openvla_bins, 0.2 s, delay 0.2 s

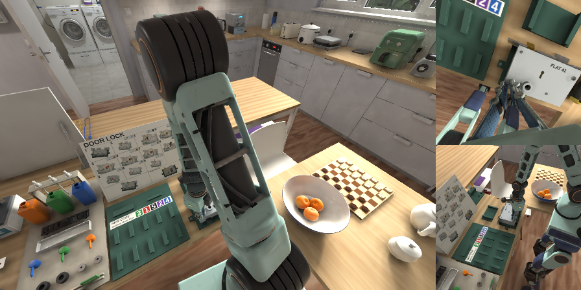R -69 281 712, 0 72 69, 41 -63 66, 9. Base. Camera 771, 0 -73 -69

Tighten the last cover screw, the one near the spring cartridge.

128 128 128 128 189 186 0 128 128 128
